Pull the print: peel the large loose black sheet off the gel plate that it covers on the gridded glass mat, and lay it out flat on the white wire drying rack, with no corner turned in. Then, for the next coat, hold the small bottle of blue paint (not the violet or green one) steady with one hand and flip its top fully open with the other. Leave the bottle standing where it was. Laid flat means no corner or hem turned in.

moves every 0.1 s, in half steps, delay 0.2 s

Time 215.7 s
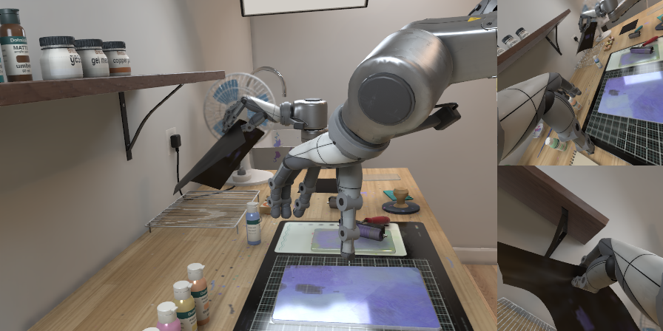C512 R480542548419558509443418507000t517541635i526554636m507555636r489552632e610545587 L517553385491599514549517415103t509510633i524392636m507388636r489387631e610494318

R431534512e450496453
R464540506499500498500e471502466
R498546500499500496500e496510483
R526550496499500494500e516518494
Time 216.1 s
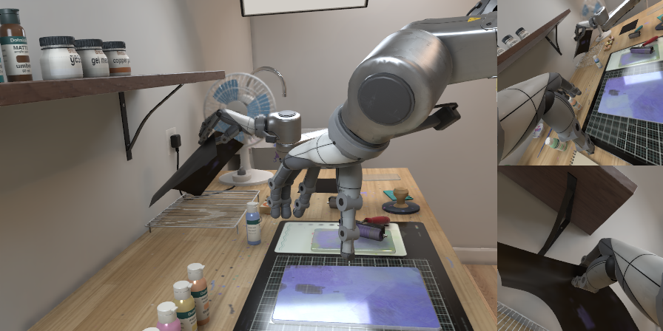C512 R462550553419557510443418507000t517541635i526554636m507555636r489552632e599545577 L517553385491599514549517415103t509510633i524392636m507388636r489387631e610494318

R541552493498500491500e527522500
R543554492498500489500e529520501
R541558491499500487500e527520500
R537556492497500487500e523516499
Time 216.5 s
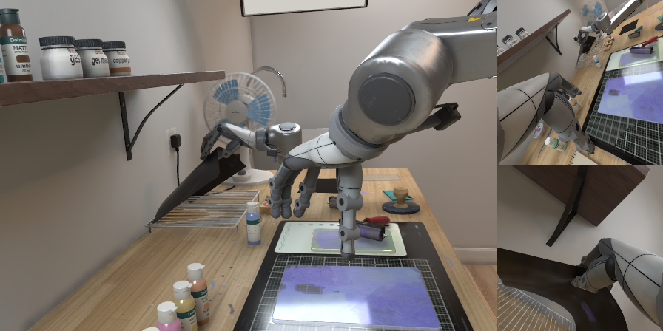C512 R467560551421561510439421508000t517541635i526554636m507555636r489552632e603548577 L518553385491599514549517415103t509510633i524392636m507388636r489387631e611494318

R532556493497500487500e518512500
R530554495499502485500
R526550496499502485500
R522546495498500483500
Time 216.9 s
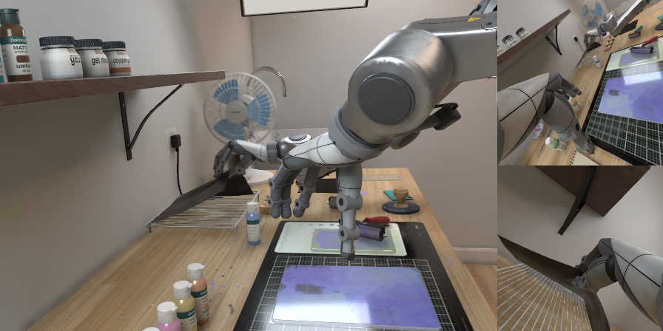C512 R476575549429569509431428509000t517541635i526555636m507555636r489552632e609553577 L517553385491599514549517415103t509510633i524392636m507388636r489387631e610494318

R519542498497502485500
R515530499498502489500
R510518500500500492500
R506506501499500496500
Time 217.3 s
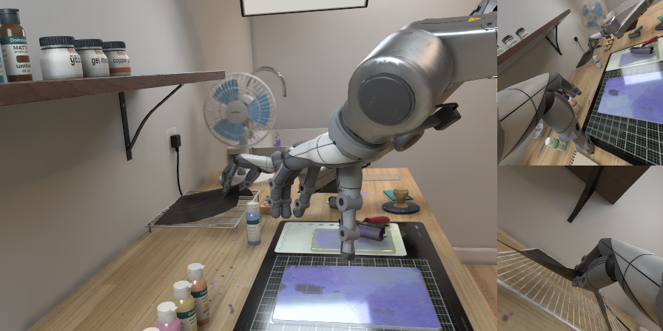C512 R480584548436576509424435511000t517541635i526555636m507555636r489552632e611554577 L517553385491599514549517415103t509510633i524392636m507388636r489387631e610494318

hold
R502500500
hold
R502498500
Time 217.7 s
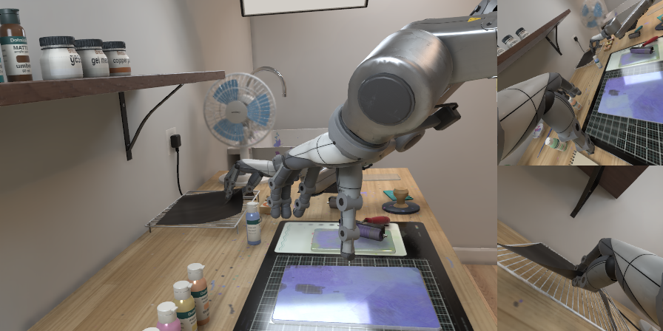C512 R481587548439579508422438511000t517541635i526555636m507555636r489552632e611554577 L517553385491599514549517415103t509510633i524392636m507388636r489387631e610494318

Rt500503499i499500500m500502500r500504500
Rt499495499i500509501m500510500r500515501
Rt498489499i499510499m500511500r500517500
Rt498489499i500515500m500512499r500511499
Ri499511500m500508500r500507499
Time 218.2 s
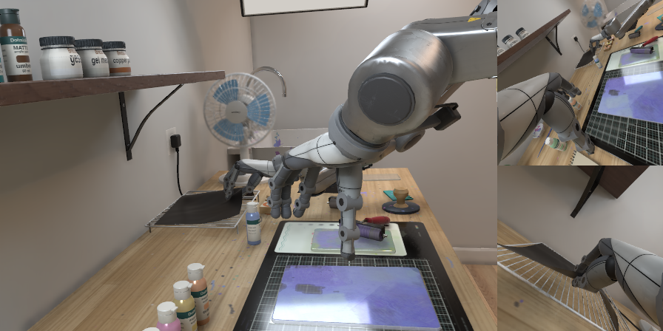C512 R481587548439579508422438511001t517541635i526557636m507558636r489557632e611554577 L517553385491599514549517415103t509510633i524392636m507388636r489387631e610494318

Ri500506500
hold
R504498501
R510498500
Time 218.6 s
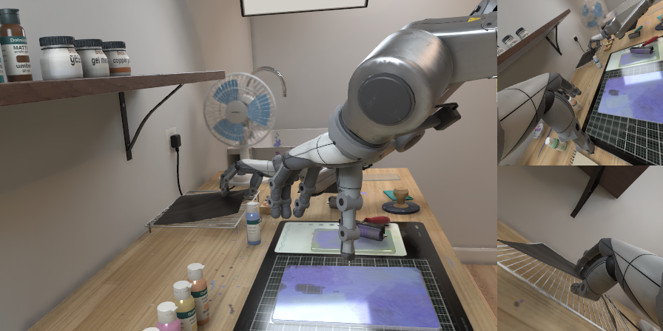C512 R481587548439579508422438511025t515530634i525571636m507571635r489571631e611554577 L517553385491599514549517415103t509510633i524392636m507388636r489387631e610494318

R519496498e508498510
R532494495e515500514
R541494493e523504514
R543492492
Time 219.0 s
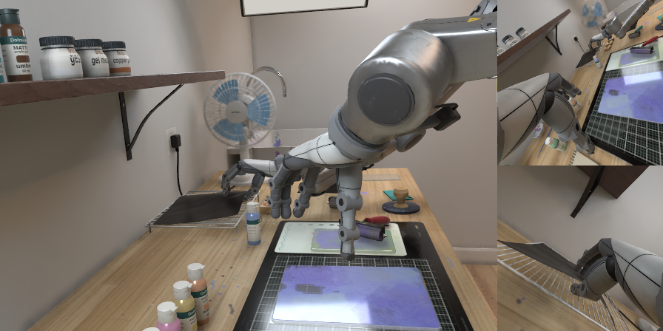C512 R483587548439579508422438511025t515530634i525571636m507571636r489571631e612554578 L517553385491599515549517415103t509510633i524392636m507388636r489387631e610494318

R541486493
R536470494
R532454495
R524456495
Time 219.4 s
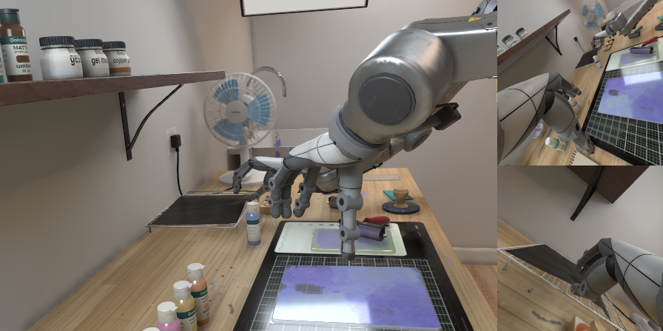C512 R492585545439579508422438511025t515530634i525571636m507571636r489571631e620554582 L517553385491599514549517415103t509510633i524392636m507388636r489387631e610494318

R515466497e498486516
R508480500
hold
hold
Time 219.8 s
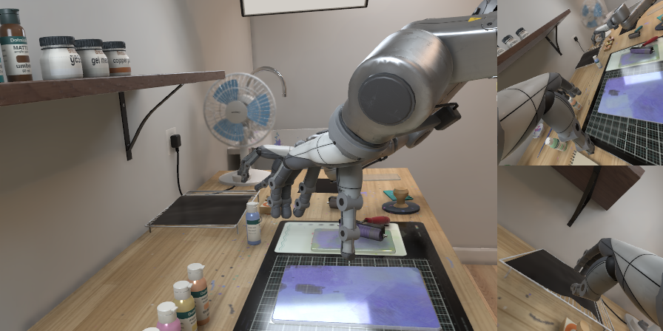C512 R496576544439579508422438511025t515530634i525571636m507571636r489571631e621552586 L517553385491599514549517415103t509510633i524392636m507388636r489387631e610494318

R495506503500500492500t500499500i500501500m500502500r500502500
R489514503498500483500t499496500i500505500m500505500r500505500
R481524504496500474500t499492500i500508500m500508500r500509500
R474530504497498470500t499491500i500509500m500509500r500509500
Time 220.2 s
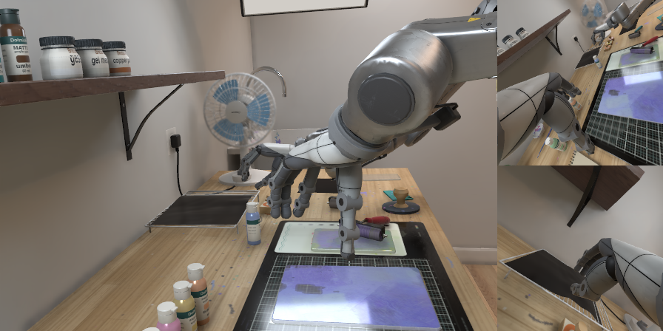C512 R496577544441580508421440511026t515530634i525571636m507571636r489572631e620551586 L517553385491599514549517415103t509510633i524392636m507388636r489387631e610494318

R474528506498498473500t499494500m500506500
R478524507497500479500
R480518506e468484494
R483514504499500496500e478492490
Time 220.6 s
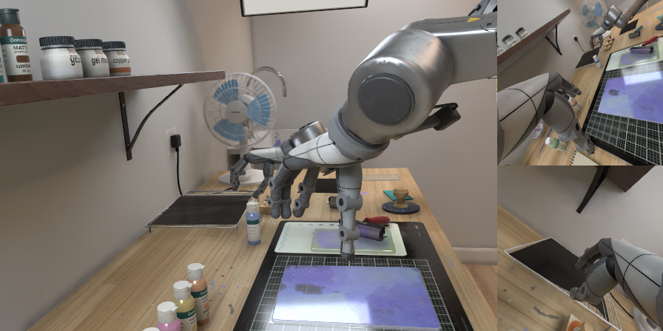C512 R491584545458590506410457512044t514521634i525581636m507581636r489582631e610545587 L517553385491599514549517415103t509510633i524392636m507388636r489387631e610494318

R486510505e486498490
R491508504
hold
hold
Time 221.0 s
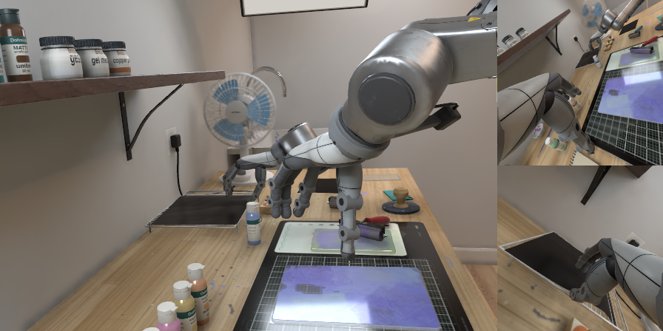C512 R487588546463593505408463513046t514520634i525582636m507582636r489583631e606543585 L517553385491599514549517415103t509510633i524392636m507388636r489387631e610494318

hold
hold
R510496500
R518494500
R520496503
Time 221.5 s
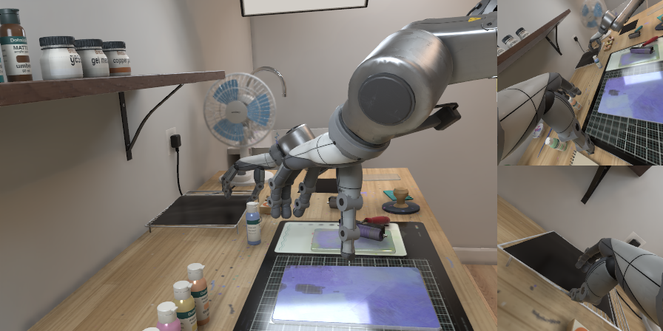C512 R486588546463593505408462513046t514520634i525582636m507582636r489583631e605544585 L517553385491599514549517415103t509510633i524392636m507388636r489387631e610494318

R516504504
R507508504
R501508504
R495504503
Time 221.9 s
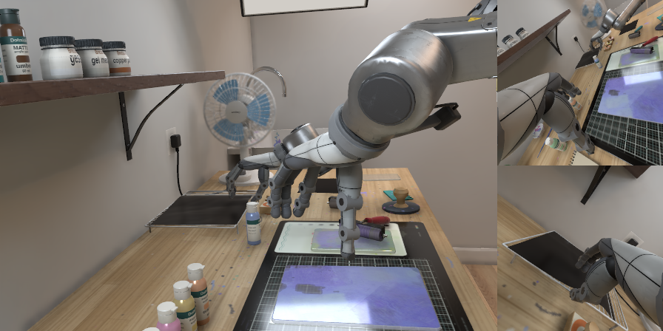C512 R490589546463593505408462513046t514520634i525582636m507582636r489583631e608545586 L518553385491599514549517415103t509510633i524392636m507388636r489387631e610494318

R493500502
R493498502
R495496503
hold
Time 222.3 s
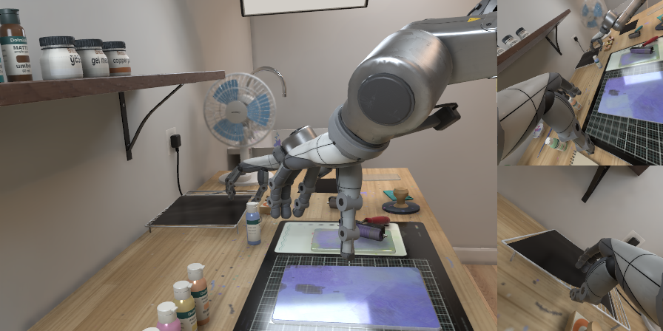C512 R488590547463593505408462513046t514520634i525582636m507582636r489583631e607545585 L517553385491599514549517415103t509510633i524392636m507388636r489387631e610494318

hold
hold
R500500502
R495500503
R495496503501500504500
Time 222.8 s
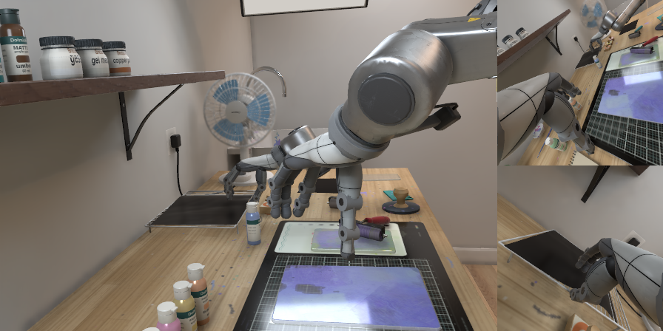C512 R488589547463593505408462513046t514520634i525582636m507582636r489583631e607544585 L517553385491599514549517415103t509510633i524391636m507388636r489387631e610494318

R497494503502500509500
R500492502502500519500
R501486502503500530500
R503484503503500532500e535540475
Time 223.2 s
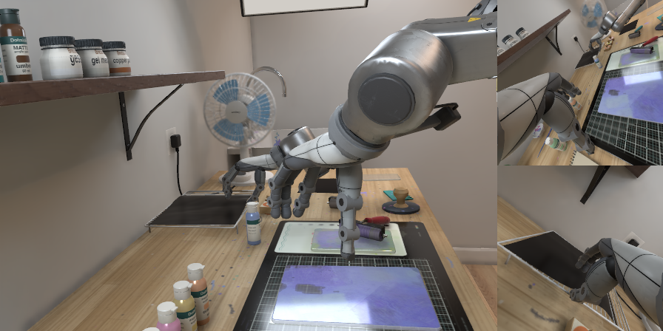C512 R486589547460592505409460512047t513519634i525582636m507582636r489583631e607545584 L517553385491599514549517415103t509510633i525391636m507388636r489387631e610494318

R504482501503500532500e533538473
R501484502503500530500e528536470
R500490502502500525500e520530470
R493494502503500515500
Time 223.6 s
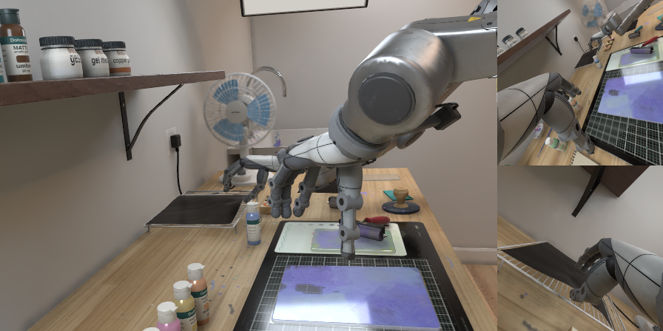C512 R485585547439579508422439511046t513519634i525582636m507582636r489583631e615555578 L517553385491599514549517415103t509510633i525391636m507388636r489387631e610494318

R491498504501500506500
R493498504
hold
hold
